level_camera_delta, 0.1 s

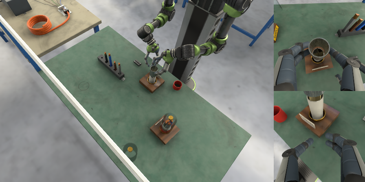R 135 975 802, -2 73 -68, -100 -1 2, 31, tips 0 -25 145, 12 24 147, -12 24 146. L 139 884 686, -65 66 -37, -49 0 87, 44, tips 0 30 144, 12 -32 146, -12 -31 146. Base. Camera 1039, 2 86 51, 100 -3 0

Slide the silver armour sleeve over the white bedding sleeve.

R500500500500500500499i500500500m500500500 L500515500500500499485t500478494i500522494m500521494 B500500500
